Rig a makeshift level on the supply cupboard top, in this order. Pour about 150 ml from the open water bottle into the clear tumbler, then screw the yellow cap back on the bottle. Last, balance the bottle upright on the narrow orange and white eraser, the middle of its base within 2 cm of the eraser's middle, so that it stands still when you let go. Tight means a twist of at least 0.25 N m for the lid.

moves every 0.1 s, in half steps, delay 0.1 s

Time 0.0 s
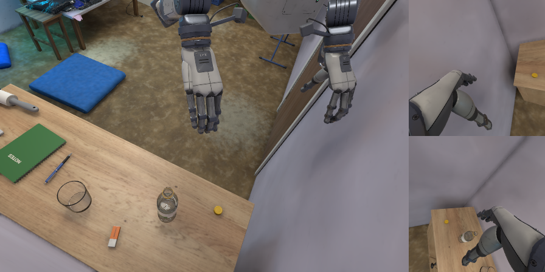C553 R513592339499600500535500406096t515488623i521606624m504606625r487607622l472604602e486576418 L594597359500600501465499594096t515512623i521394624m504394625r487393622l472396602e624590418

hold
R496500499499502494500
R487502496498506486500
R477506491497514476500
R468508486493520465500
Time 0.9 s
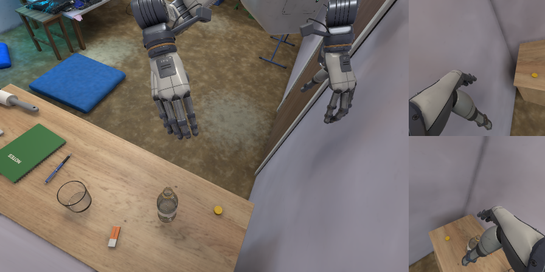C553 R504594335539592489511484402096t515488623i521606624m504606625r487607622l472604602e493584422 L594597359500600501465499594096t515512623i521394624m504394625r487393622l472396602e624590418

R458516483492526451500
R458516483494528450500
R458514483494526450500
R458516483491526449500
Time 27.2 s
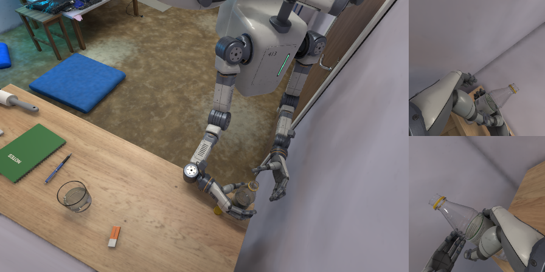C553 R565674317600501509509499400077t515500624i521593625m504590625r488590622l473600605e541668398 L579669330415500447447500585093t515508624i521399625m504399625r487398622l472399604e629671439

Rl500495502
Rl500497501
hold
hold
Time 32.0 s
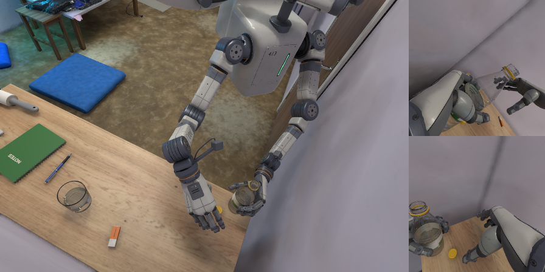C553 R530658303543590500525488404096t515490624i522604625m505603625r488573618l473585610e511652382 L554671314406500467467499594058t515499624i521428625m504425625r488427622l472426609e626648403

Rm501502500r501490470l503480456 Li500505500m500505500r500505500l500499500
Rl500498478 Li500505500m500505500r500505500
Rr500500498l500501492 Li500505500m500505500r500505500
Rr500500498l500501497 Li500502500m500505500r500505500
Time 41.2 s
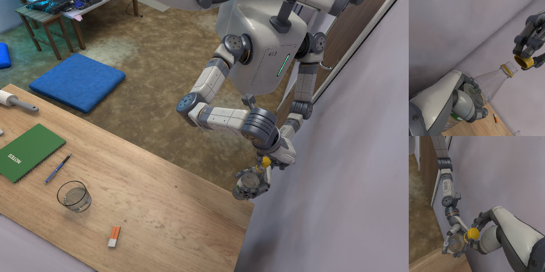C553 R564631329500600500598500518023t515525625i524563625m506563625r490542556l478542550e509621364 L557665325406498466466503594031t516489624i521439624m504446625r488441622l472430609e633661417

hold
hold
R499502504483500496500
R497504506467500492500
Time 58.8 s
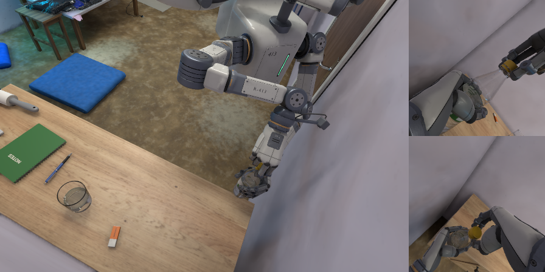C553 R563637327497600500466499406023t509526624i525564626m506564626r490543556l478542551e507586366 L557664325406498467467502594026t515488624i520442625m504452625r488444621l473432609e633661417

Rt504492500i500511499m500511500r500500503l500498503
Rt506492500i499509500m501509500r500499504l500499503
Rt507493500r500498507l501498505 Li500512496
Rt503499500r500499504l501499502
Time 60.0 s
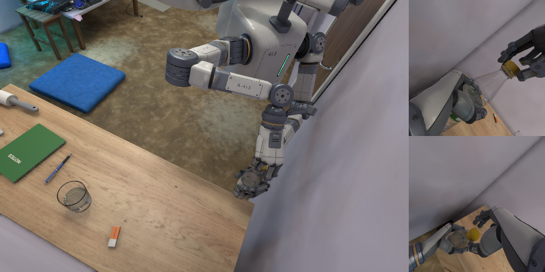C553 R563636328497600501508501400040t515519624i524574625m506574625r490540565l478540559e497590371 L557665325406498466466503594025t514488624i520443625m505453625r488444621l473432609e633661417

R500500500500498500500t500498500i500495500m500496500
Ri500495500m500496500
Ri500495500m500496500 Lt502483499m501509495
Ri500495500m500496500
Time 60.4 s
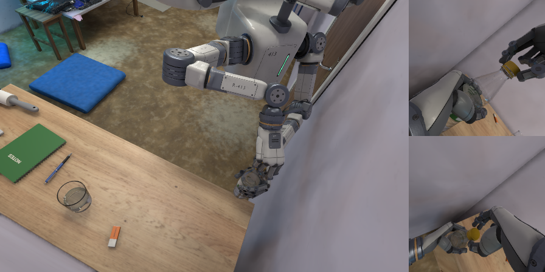C553 R563636327497600500514500401033t515520624i524567625m506568625r490540566l479539560e496591372 L557665325406498466466503594025t514488624i521443625m504452625r488444621l473432609e633661417

Ri500495500m500496500
Ri500495500m500496500
Ri499494500m500496501
Ri499500499m500496500
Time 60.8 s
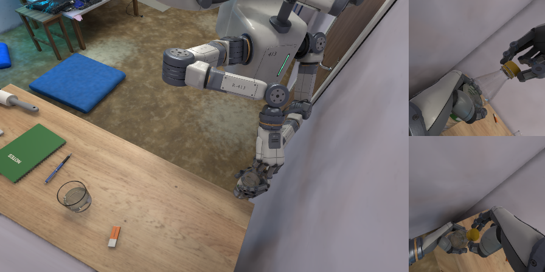C553 R563636327497600500513501401029t515519624i524562626m506563625r490540566l479539560e496591372 L557665325406498466466503594025t514488624i521443625m505452625r488444621l473432609e633661417

Rm500495500
Ri500501500m500494500 Lt504483499i499511496
Rt501507500i500497500m500497499
Rt501518497i499492498m500494496r500500497l500500498
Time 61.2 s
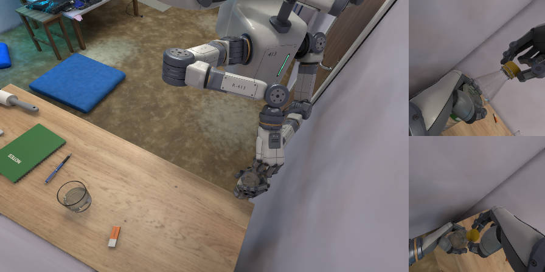C553 R563636327497600500513501401028t515518624i524562625m506559626r490540566l479539560e496591372 L557665325406498466466503594025t514488624i521443625m505452625r488444621l473432609e633661417

Rt501521496i498490497m500492495l501500497
R500500502500502500500t502522495i498489496m500489494r500500497
R500500502500514500500t502522494i498488495m499488494r500500497l501501497
R500500500500528500500r500500497
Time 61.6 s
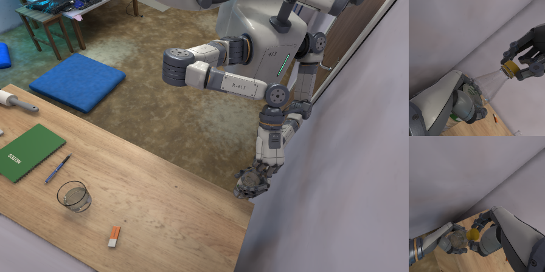C553 R563636327497600500513500401024t515522624i523561625m507560625r490540563l479539557e496591372 L557665325406498466466503594025t515488624i520444625m505453625r488444621l473432609e633661417

R500500500498544500500i498489496r500500497l500500498e536480481
R500500498498556500500t505526493i498488496m500487494r500500497l500500498
R498500498498550500500t508529491i498487495m500485492l500500498
R498502500498538500500t511532490i497486495m499482491r500501497l500501498
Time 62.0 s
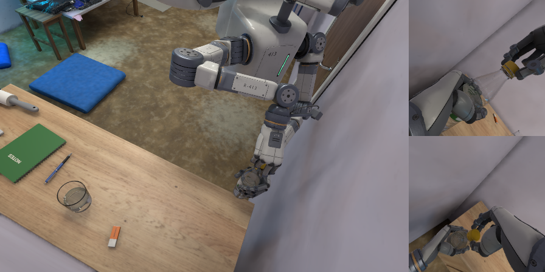C553 R563636327497600500483500402023t509522624i524559625m506560625r490540560l479540554e503587368 L557664325406498466466503594025t515488624i520443625m505453625r488444621l473432609e633661417

R498502500500522500500t513532490l500501498
Rt514532490
R500500502t516532489i497486494r500501499l500501499
hold
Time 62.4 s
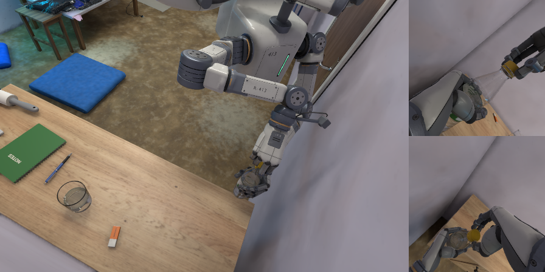C553 R563636327497600500466499406021t507523623i524559625m506560625r490541557l479541552e507587366 L557665325406498467467503594025t515488624i520443625m505453625r488444621l473432609e633661417

R500500500500504502500t517532489r499501499
R500500500500516502500
R498502500500528500500t518532489r499501499
R500502500498532500500e527490491
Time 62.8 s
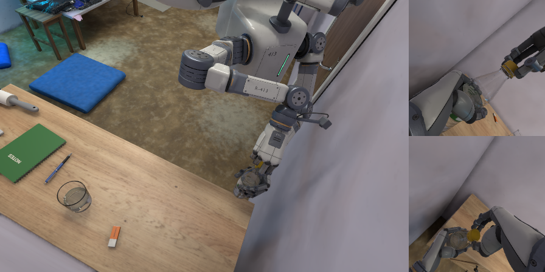C553 R563636327496600500462499408021t507523623i524559625m506560625r490542556l478541551e508586366 L557664325406498467467503594025t515488624i520443625m505453625r488444621l473432609e633661417

R500502500498532500500t519532489i497485494r500501499
R500500500500522500500
Rt520532489 Lt503483499i500509497m500507497
R498502500t521532488
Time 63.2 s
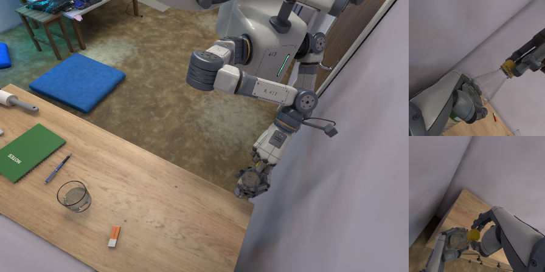C553 R563636327497600500445498417021t507523623i524559625m506559625r490543556l478541551e513585364 L557664325406498467467503594024t516488624i520444625m505454624r488444621l473432609e633661417

hold
R500502500500498500500t521533488i497484493
R500500500500482500500 Lm502508495
R500500500502462500500
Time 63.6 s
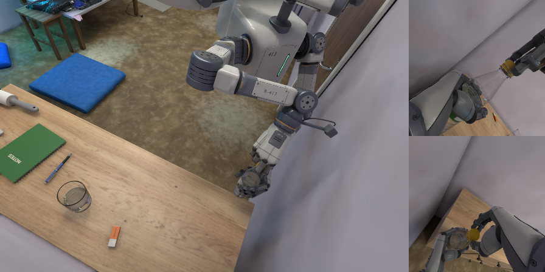C553 R563636327497600500445498416021t510523623i524560625m506559625r490543556l478541551e513585364 L557664325405498467467503594024t516488624i521444625m503453625r488444621l473432609e634661417

R500502500502454500500 Lt501484499m500507496
R500502500500454500500t517533488i496482493m499486493 Lt500488500i499507498m498504498
R500500500500472500500 Lt500496500i500502499m499502499
R500500500500490500500t510533488i495481492m500490495 Lt501501500i500499500m502500500r500499500l500499500
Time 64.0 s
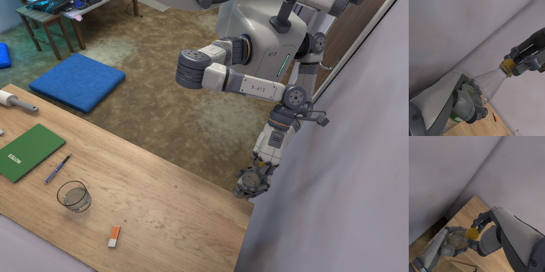C553 R563636327497600500474499403021t519522624i525561625m506555624r490543556l478541551e505587367 L557664325406498467467502594025t516488624i521443625m505453625r488444621l473432609e633661417

Lt501503500i500497500m501498500r500496500l500496500
Rt504532488i496479491m500494496 Lt501504500i500496500m501495500r500494500l500494500
R500500500t501531489 Lt499513500i500482500m503471501r500481501l500484500
Rt497529490m499495497 Lt498524498i500466500m503456501r500466501l500479499
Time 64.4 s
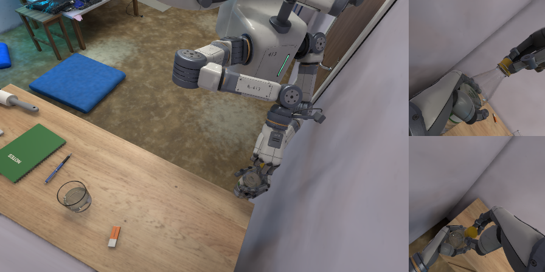C553 R563636327497600500479500402019t528524623i521563626m506552623r490543556l478541551e503588368 L557664325406497467467503594033t517492624i521438625m507451625r488440621l473428609e633661417

Rt494526492i499479492m500497499 Lt499523497m500462501r500470501l500481498
Rt492519495i500482493m500501500 L500504500500500500500t500517495i499482499m498482500r500481500
Rt492519495 Lt499506497m498491499r500492499l500495498
R498498498m500498499 Lt499501498i500498500m497495499l500497499
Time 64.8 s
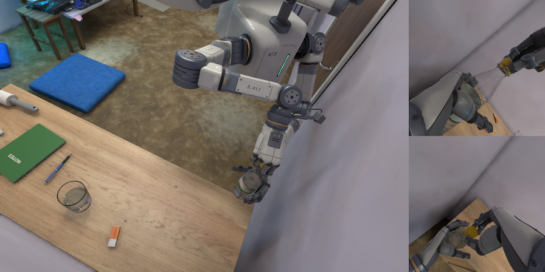C553 R563636327497600500479499402020t524524624i523564626m506554624r490543556l478541551e504588368 L557664325406498466466503594096t516518621i521405625m507408626r488406622l473405607e633661417

R485498494i497483494m500496498 Lt499497500
R468498488e476502515 Lt500494503
R451498482e465508523 Lt500494504
R439498478e453516530 Lt500493504
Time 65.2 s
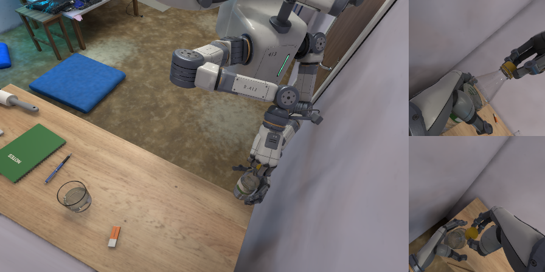C553 R559636326497600500479499402021t518523624i525563626m506557624r490543556l478541551e501588369 L557665325406498466466503594096t515517620i521403625m505403625r488403621l472402606e633661417

R430498475500502500500e454520532 Lt500492503
R428496471500504500500 Lt500491502
R426494469498508500500t500522494i497483494m500494498 Lt500493501
R417494468498512500500t499520494m500495498
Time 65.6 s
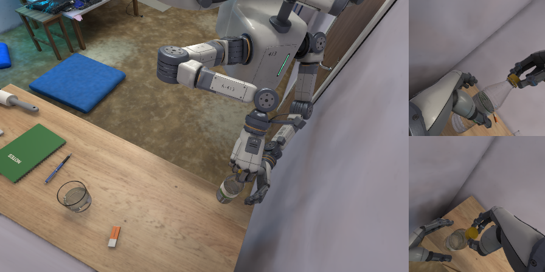C553 R545636321497600501477500403021t518523624i524563626m506556624r490543556l478541551e491592376 L557665325406498466466503594090t515508624i521403625m504403625r488403621l472402606e633661417

R415492466500514500500t499522494
R413492465500516500500t500520494
R413490465498518500500t502520494i496484494
R411490465498518500500t503524493i496483493m500492496
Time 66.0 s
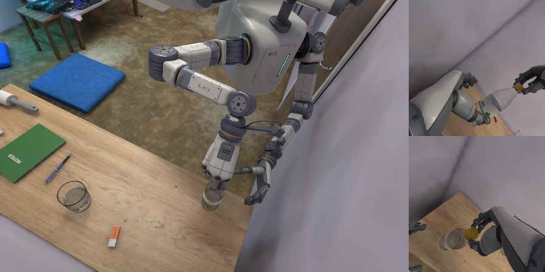C553 R526635314498600501467500405021t515524624i525562626m506557625r490543556l478541551e485597382 L557665325406498466466503594085t515503625i521403625m504403625r488403621l472402606e633661417

R411490463498518500500t503527492i496481493m500491496
R411490463498518500500t503530489i497480491m500490495
R411490463500518498500i497480492
R411492465500518498500e502494500
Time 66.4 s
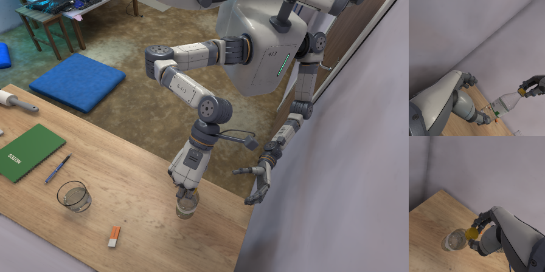C553 R506634307498600500455499411021t515524624i524562625m506557625r490543556l478541551e483599385 L557665325406498466466503594085t515503625i521403625m504403625r488403621l472402606e633661417

R413492465498518500500e505492493
R413490465498518500500e509488491
R421492468498516500500e512490484
R432492472498514500500e514492482
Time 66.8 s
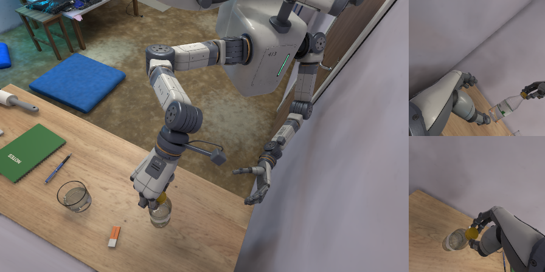C553 R487633300500600501443501418020t514524623i526562625m506557625r490543556l478541551e484597384 L557665325406498466466503594085t515503625i521403625m504403625r488403621l472402606e633661417

R455496481498510500500
R472496487498506500500
R487496494t505530490i495479492
R496496499500502502500
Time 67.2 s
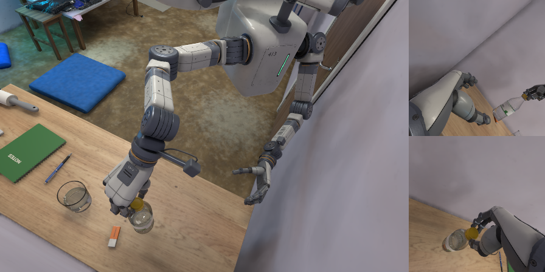C553 R475632295500600500437500422020t514524623i526562625m506557625r490543556l478541551e486596381 L557665325406498466466503594085t515503625i521403625m504403625r488403621l472402606e633661417

hold
hold
hold
hold
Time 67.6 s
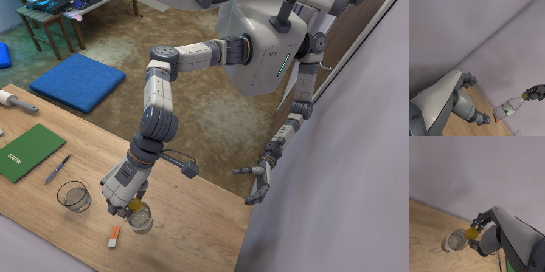C553 R475631295500600500436500423020t515524624i526562626m506557625r490543556l478541551e486596381 L557665325406498466466503594085t515503625i521403625m504403625r488403621l472402606e633661417

R502500500
R502502500t506530489i494479490m499491496
hold
hold
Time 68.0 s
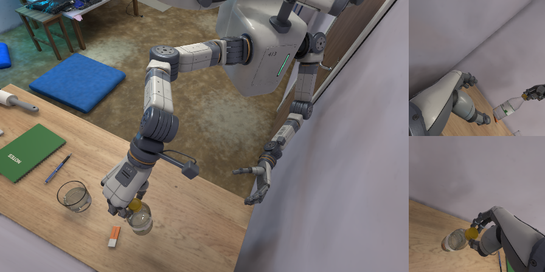C553 R475632295500600500436500423020t515524624i526562626m506557625r490543556l478541551e486596381 L557665325406498466466503594085t515503625i521403625m504403625r488403621l472402606e633661417

hold
R488500498
R473500493498500500500
R460502489498500502500
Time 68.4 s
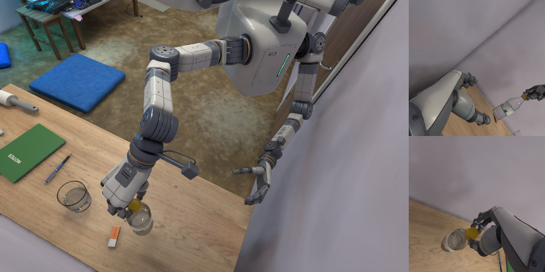C553 R474632295500600500436500423020t516524624i526562625m505557625r490543556l478541551e486596381 L557665325406498466466503594085t515503625i521403625m504403625r488403621l472402606e633661417

R452504486499500504500
R446506485497500504500
R444504485
R450506486496500502500
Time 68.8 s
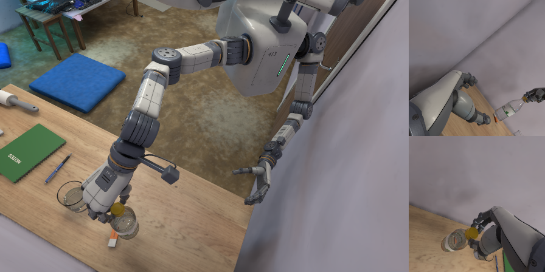C553 R464633292497600499436497423020t516524624i526562625m505557625r490543556l478541551e488596379 L557665325406498466466503594085t515503625i521403625m504403625r488403621l472402606e633661417

R460510489497500504500t504530489i494478490m500493496
R475512493
R490514497
Ri500478491m501493498
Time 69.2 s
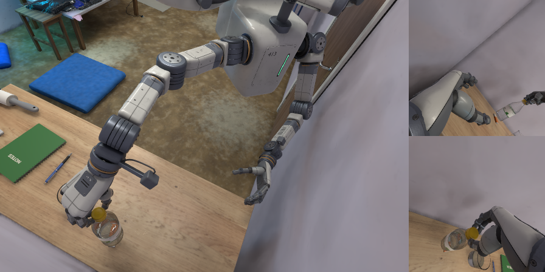C553 R455636290496600497436495423021t517524624i520563625m505556624r490543556l478541551e492597375 L557665325406498466466503594085t515503625i521403625m504403625r488403621l472402606e633661417

R498502500t500530489m501494498
R500498500
hold
hold
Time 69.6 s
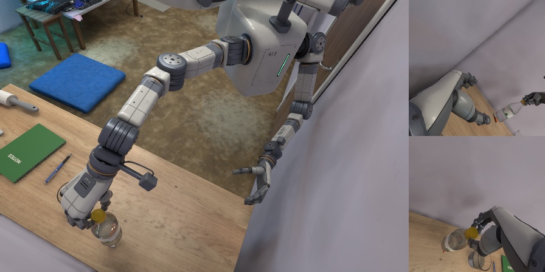C553 R454637290495600497436495423021t516524624i525562625m506557625r490543556l478541551e492598375 L557665325406498466466503594085t515503625i521403625m504403625r488403621l472402606e633661417

R502500502500500498500
R504502499499500496500t503529490i495477490m499491496
R504504499
R504506499
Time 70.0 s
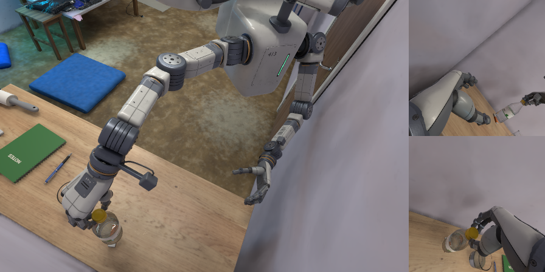C553 R455637290497600497436495423021t514524623i525562625m506558625r490543556l478541551e491598375 L557665325406498466466503594085t515503625i521403625m504403625r488403621l472402606e633661417

R502506502
R500506502
R500506500t507529490m500490495
R500504500498500498500
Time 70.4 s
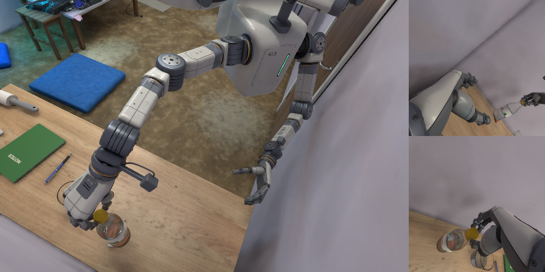C553 R455639290497600497436495423020t512525623i526562625m505558626r490543556l478541551e491598375 L557665325406498466466503594085t515503625i521403625m504403625r488403621l472402606e633661417

hold
hold
Ri494477490m500492497
hold
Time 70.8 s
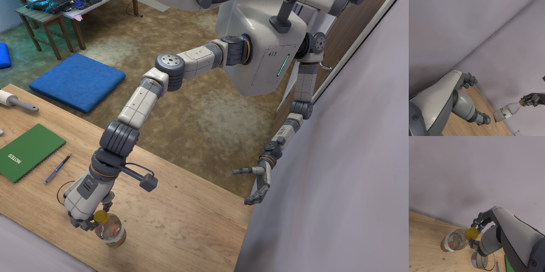C553 R455640290498600496436495423020t514524623i526562625m506557625r490543556l478541551e490599376 L557665325406498466466503594085t515503625i521403625m504403625r488403621l472402606e633661417

R500500500
R502500500i499477490
R504500498
R508500497t500530489m500494497
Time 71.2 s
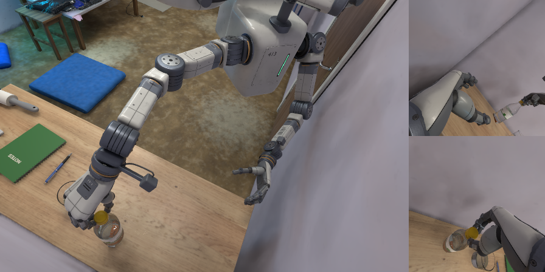C553 R455640290498600496436495423021t519524624i520563625m506556625r490543556l478541551e490599376 L557665325406498466466503594085t515503625i521403625m504403625r488403621l472402606e633661417

R510500497
R509502495
R509502495500500502500t499530489
R508502497
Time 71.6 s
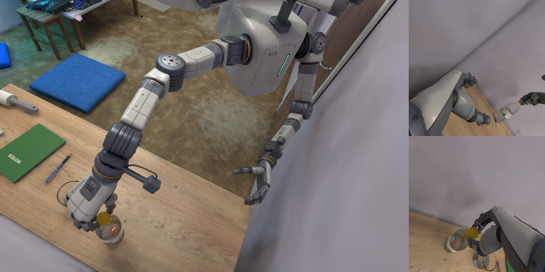C553 R457640289497600495436495423021t517524624i522563626m506556625r490543556l478541551e491599375 L557665325406498466466503594085t515503625i521403625m504403625r488403621l472402606e633661417

R506502497
hold
hold
hold
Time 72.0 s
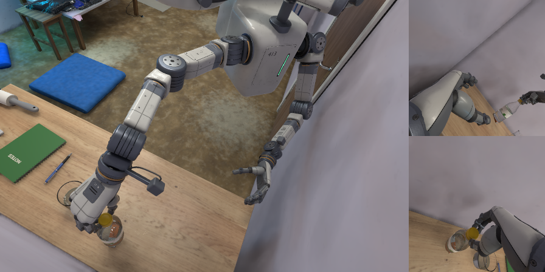C553 R458640288496600496436494423021t514524623i522562625m506557625r490543556l478541551e491599375 L557665325406498466466503594085t515503625i521403625m504403625r488403621l472402606e633661417

hold
hold
R498502500
hold
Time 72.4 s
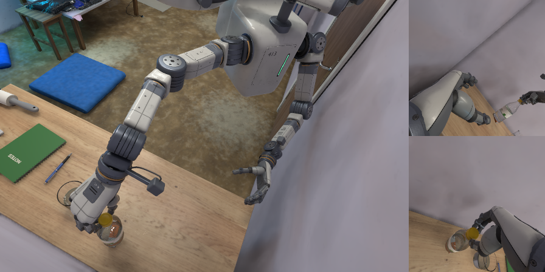C553 R458640288496600496436494423021t514524623i522562625m506557625r490543556l478541551e491599375 L557665325406498466466503594085t515503625i521403625m504403625r488403621l472402606e633661417

R492502501
R488504503
R488504503
R486504504
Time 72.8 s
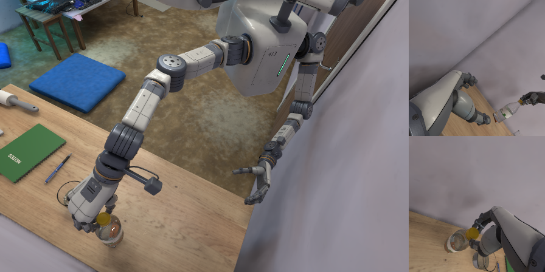C553 R457640289497600496436494423021t514524623i522562625m506557625r490543556l478541551e491599375 L557665325406498466466503594085t515503625i521403625m504403625r488403621l472402606e633661417

R488504502
R492504501
R496502501
hold
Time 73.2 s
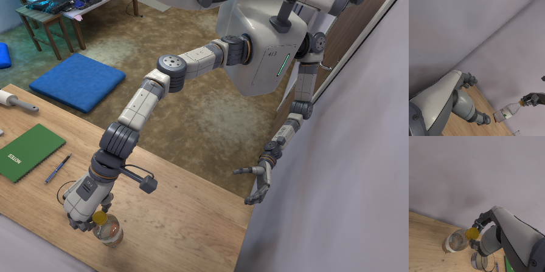C553 R454640289497600496436494423021t513524623i522562625m506558625r490543556l478541551e492599375 L557665325406498466466503594085t515503625i521403625m504403625r488403621l472402606e633661417

hold
R500504500t503522494i499483494m500494498
Rt501508498i500494498m500498499
Rt500499500i499501500m500501500
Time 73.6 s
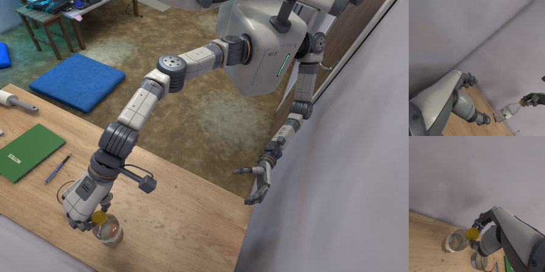C553 R454640289497600496436494423021t513524623i523562625m506558625r490543556l478541551e492599375 L557665325406498466466503594085t515503625i521403625m504403625r488403621l472402606e633661417

Rt500497500i498503500m500503500
Rt500495500i499505500m500505500
Rt501485500i500517499m500521499r500500503l500500503
Rt502489501i501516500m500521500r500499503l500499503
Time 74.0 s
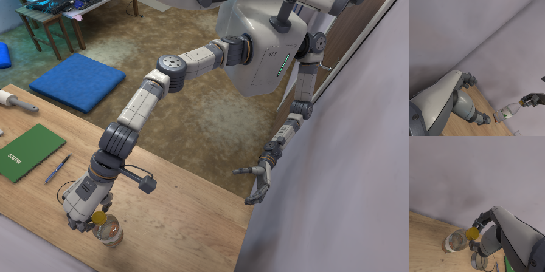C553 R454640289497600496436495423028t513521623i522566626m506561625r490543556l478541551e491599375 L557665325406498466466503594085t515503625i521403625m504403625r488403621l472402606e633661417

Rt502496501i501510500m501514500r500498507l501498506
Ri501502500r500499503l500499504
Rr500500502
R500498500t500496500i501505500m500505500r500500502l500500502
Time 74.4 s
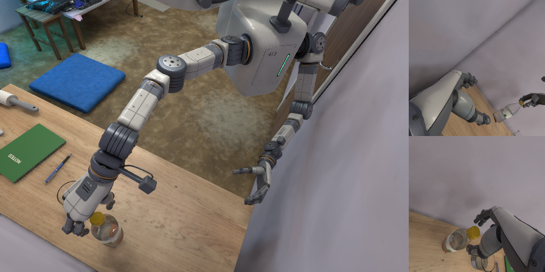C553 R454641289497600496436495423054t515512624i523581625m506581625r490541562l478540556e491599375 L557665325406498466466503594085t515503625i521403625m504403625r488403621l472402606e633661417

R500486500t500495500i500506500m500506500
R500472500i500505500r500500502
R502460500r500500502l501500501
R508454499
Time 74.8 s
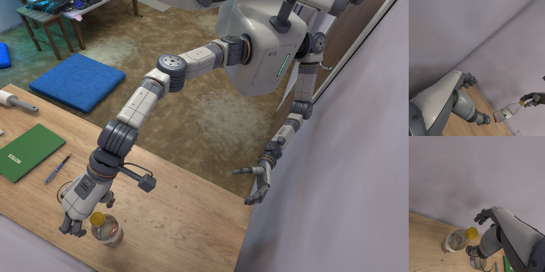C553 R454638290497600496436495423063t515508624i524586625m506586625r490541564l478540558e492598374 L557665325406498466466503594085t515503625i521403625m504403625r488403621l472402606e633661417

R526450497e509472495
R543450492r500499501l500499501
R550458494
R548470494
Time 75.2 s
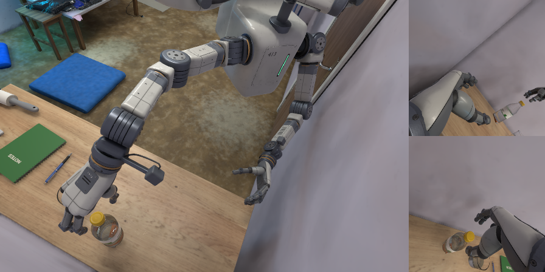C553 R459627289497600496436495423064t515507624i524586625m506586625r490541565l479539559e494593374 L557665325406498466466503594085t515503625i521403625m504403625r488403621l472402606e633661417

R536480495
R522486497
R510494499
hold
